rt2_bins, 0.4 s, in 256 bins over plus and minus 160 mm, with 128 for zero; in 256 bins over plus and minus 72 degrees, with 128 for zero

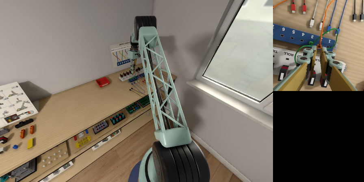R 906 -431 118, -8 14 -99, -12 98 15, 11. Base. Camera 48 160 751, 59 -44 -68, -60 -80 0

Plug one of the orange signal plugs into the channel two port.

0 135 137 104 114 149 117 255 128 128 128
